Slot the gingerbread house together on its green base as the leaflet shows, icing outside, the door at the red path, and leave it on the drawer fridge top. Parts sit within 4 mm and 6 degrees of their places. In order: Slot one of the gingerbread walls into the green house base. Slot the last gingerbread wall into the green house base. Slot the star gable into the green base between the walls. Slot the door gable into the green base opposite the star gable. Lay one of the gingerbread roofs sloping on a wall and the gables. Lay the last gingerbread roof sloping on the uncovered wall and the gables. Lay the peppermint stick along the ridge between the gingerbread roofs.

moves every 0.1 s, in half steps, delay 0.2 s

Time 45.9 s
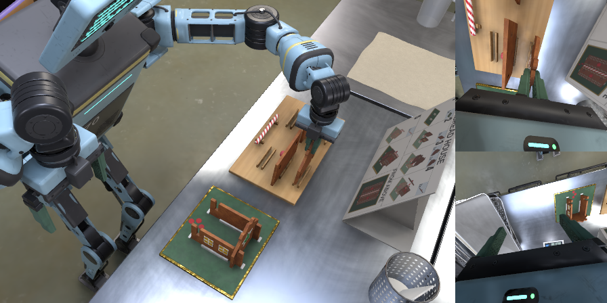C550 R446660349501600499551500586110e381642332 L571726444500600500586500448007e533678511

L441430460e493460480
L422462447
L414488442
L409504438
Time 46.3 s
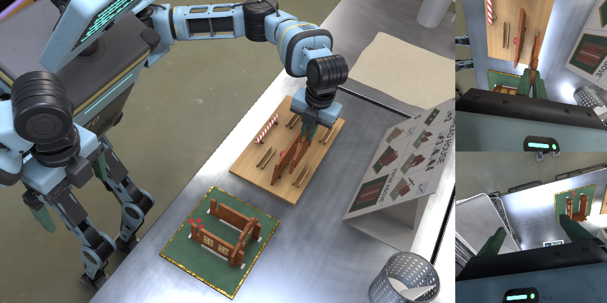C550 R446660349501600499551500586110e381641332 L560708436500600500586500448007e532668506

L409506438
L409506438e493496454
L407506439e489488453
L409506438
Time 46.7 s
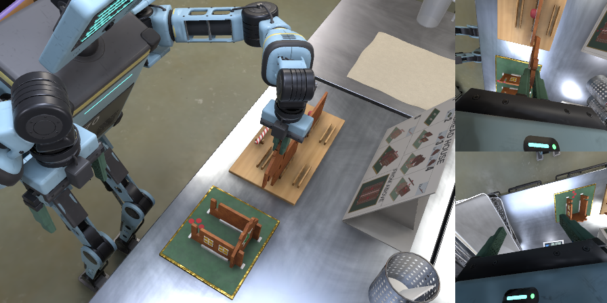C550 R447660349501600499551500586110e381641332 L540709422500600500586500448007e531668498

L409506438500498502500
L409510438
L409506438
L411506440e473494438
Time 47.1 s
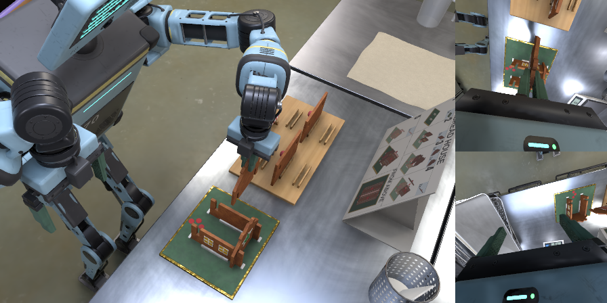C550 R447660349500600499551500586110e381641331 L521710409500600500586500449007e527667485

L418510446e472494442
L443524462e481508459
L472530480e493512482
L494526496
